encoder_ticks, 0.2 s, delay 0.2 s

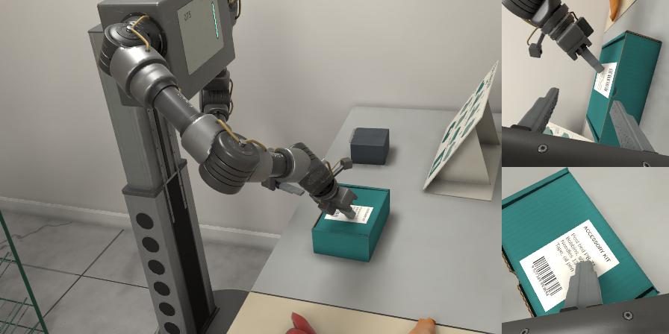R joints 61 27 -103 92 -26 -25 66, 519 -69 94, 31 46 -83, 91 -39 13, 0. L joints -16 6 -59 97 42 7 -91, 361 -4 141, 95 -29 -10, -10 0 -99, 69. Torso joints 920. Base. Camera 890 -1364 1031, -39 78 -49, 92 38 -12
2741,2361,878,3092,1747,1769,2794,0,1866,2122,1381,3148,2528,2124,1011,69,920,0,0,2048

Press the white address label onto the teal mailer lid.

2748,2334,890,3096,1718,1750,2821,0,1866,2123,1381,3149,2528,2124,1011,69,919,0,0,2048
